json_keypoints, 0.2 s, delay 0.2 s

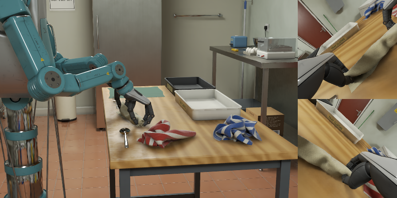R 453 -114 16, -6 5 -100, 100 7 -5, 9, tips 16 39 120, 21 61 123, 4 66 123. L 414 109 18, 0 -7 -100, -99 -10 0, 0, tips 14 -36 125, 17 -50 125, 4 -48 126. Base. Camera 292 -1652 437, 13 97 -21, 99 -13 -1
{"right": {"points": [459.9, -119.7, 136.1, 438.5, -114.8, 17.2, 467.8, -112.7, 15.6], "thumb": [16.1, 38.9, 120.4], "index": [21.1, 60.7, 123.1], "middle": [4.1, 66.0, 123.5]}, "left": {"points": [413.4, 118.0, 138.0, 403.9, 108.0, 18.4, 423.8, 110.1, 18.3], "thumb": [14.2, -35.6, 125.2], "index": [17.0, -50.2, 125.3], "middle": [4.4, -47.6, 126.0]}, "base": [0.0, 0.0, 0.000]}

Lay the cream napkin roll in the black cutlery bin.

{"right": {"points": [456.1, -119.2, 135.3, 438.3, -114.7, 16.3, 458.2, -113.3, 15.0], "thumb": [17.1, 44.9, 119.4], "index": [20.2, 54.3, 122.2], "middle": [4.1, 60.5, 123.4]}, "left": {"points": [413.2, 118.1, 136.2, 403.5, 108.2, 16.6, 423.4, 110.2, 16.5], "thumb": [17.2, -57.3, 117.3], "index": [19.1, -35.7, 119.8], "middle": [4.6, -39.8, 121.3]}, "base": [-0.1, 0.0, 0.000]}
